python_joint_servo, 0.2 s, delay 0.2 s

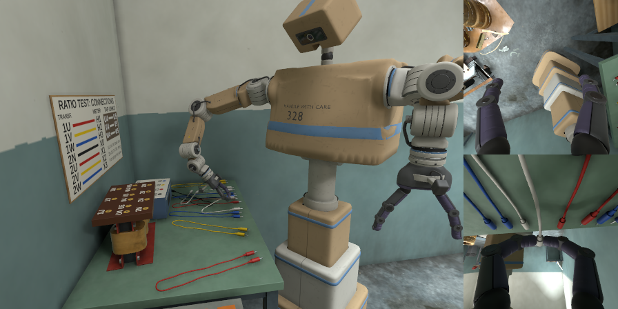R joints 60 69 -119 89 -52 26 -118, 90 -403 46, -47 46 -76, -73 -68 4, 7, tips 0 -13 129, 0 10 130. L joints 120 56 -128 141 -69 1 -72, 251 330 236, 0 0 -100, 47 -88 0, 126, tips 0 75 146, 0 -74 147. Torso joints 584. Base. Camera 880 400 531, -69 -69 -23, -70 71 -3
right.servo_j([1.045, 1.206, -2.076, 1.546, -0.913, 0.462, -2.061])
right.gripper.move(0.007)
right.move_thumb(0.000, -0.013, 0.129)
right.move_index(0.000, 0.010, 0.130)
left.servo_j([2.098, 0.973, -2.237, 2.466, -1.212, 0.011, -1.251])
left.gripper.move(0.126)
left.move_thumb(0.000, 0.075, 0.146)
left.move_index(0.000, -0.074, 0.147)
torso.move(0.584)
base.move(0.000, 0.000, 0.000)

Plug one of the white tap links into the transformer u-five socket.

right.servo_j([1.108, 1.312, -1.972, 1.597, -1.015, 0.572, -1.715])
right.gripper.move(0.000)
right.move_thumb(0.000, 0.001, 0.120)
right.move_index(0.000, -0.012, 0.114)
